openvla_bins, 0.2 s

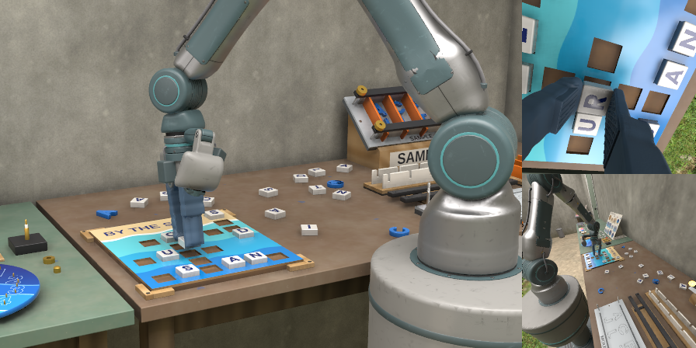R -113 107 1459, 9 99 11, 47 5 -88, 28. Base. Camera 528, 0 -97 -26

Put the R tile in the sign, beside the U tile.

128 132 128 127 127 130 1 128 128 128
